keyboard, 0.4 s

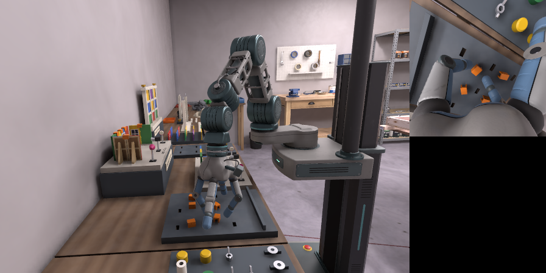R 18 368 592, -4 99 -16, -97 0 24, 36, tips 0 -28 157, 124 0 138, 0 28 158, -124 0 138. Base. Camera 402, -1 24 97, 100 5 0

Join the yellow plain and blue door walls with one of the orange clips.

> f11 w2 x11 thumb 0 5 0 middle 0 -5 0
